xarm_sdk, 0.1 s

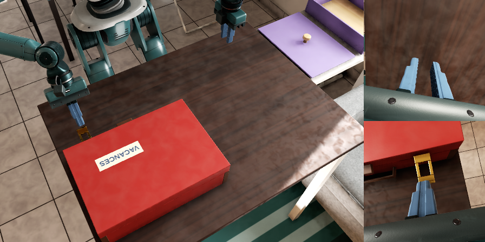R 405 -326 114, 47 -3 -88, -5 -100 1, 0. L 367 247 139, 0 0 -100, 100 -2 0, 22. Base. Camera 1062 -400 924, -49 33 -81, 55 83 0
right.set_servo_cartesian([404.6, -326.1, 114.4, 179.6, -28.2, -2.8])
right.set_gripper_position(0)
left.set_servo_cartesian([366.6, 247.0, 138.9, 179.9, -0.2, 88.6])
left.set_gripper_position(169)
base.move(0.0, 0.0, 0.0)

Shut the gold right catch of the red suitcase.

right.set_servo_cartesian([408.0, -328.4, 108.4, 179.6, -28.2, -2.8])
left.set_servo_cartesian([366.5, 246.8, 138.6, 179.9, -0.2, 88.6])
base.move(0.0, -0.1, 0.0)
